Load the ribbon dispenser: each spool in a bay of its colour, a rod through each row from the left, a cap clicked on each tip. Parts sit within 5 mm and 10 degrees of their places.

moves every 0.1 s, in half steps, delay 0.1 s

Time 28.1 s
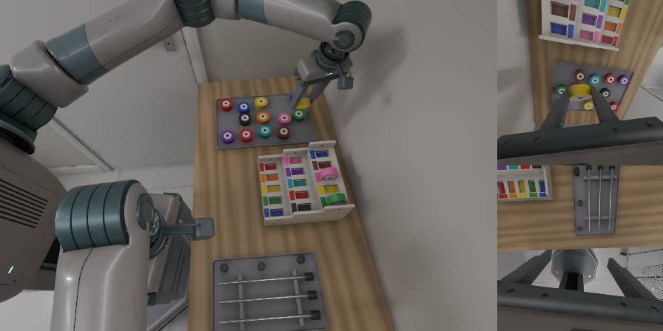C562 R463628267500600500489500401128e464573183 L537637372484598512407489465048e467568392

L542448359456512485500
L542462359454512483500e520510469
L541476363454512483500e519516472
L540490367454512483500e517526476
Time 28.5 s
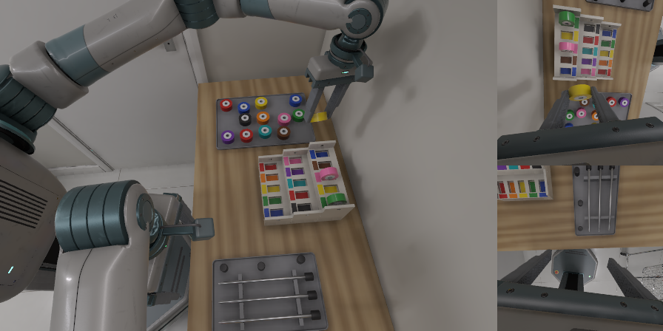C562 R463628267500600500489500401128e464573183 L544630350492599488404489474048e469569388

L538508376454512483500e515540483
L533526385454512483500
L530548400454512483500
L525566415454510483500
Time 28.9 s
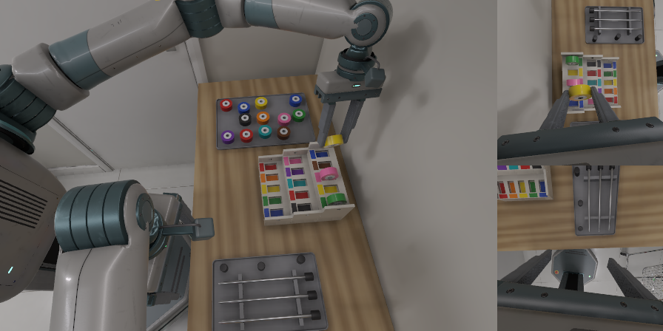C562 R463628267500600500489500401128e464573183 L550631330499593464402492483048e471576386

L521580432458510484500
L514584450462508485500
L507582464469508488500
L503578477476506491500e495574503
